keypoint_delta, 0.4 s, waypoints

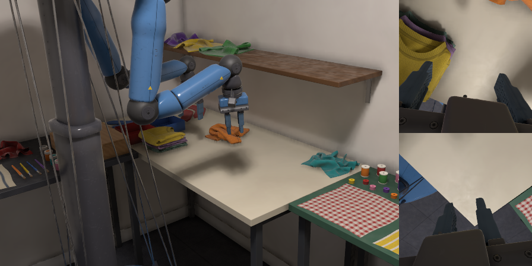R 96 534 1481, 5 100 7, 99 -5 10, 32. L -69 615 1915, 1 100 1, 83 -1 -56, 94. Base. Camera 766, -2 34 94, 100 5 0

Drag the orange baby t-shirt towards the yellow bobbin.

R500500500 L575480525467500470525498528 B500500500
